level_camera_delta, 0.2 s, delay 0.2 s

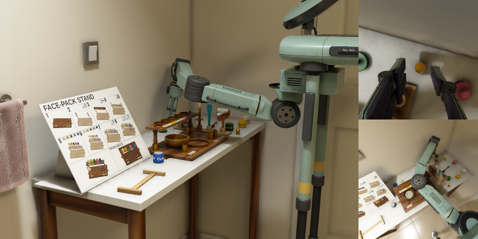R -37 466 2184, -20 98 4, 23 1 97, 40. Base. Camera 1324, 0 22 98, 100 0 0

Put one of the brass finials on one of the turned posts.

R501529503501500500500 B500500500
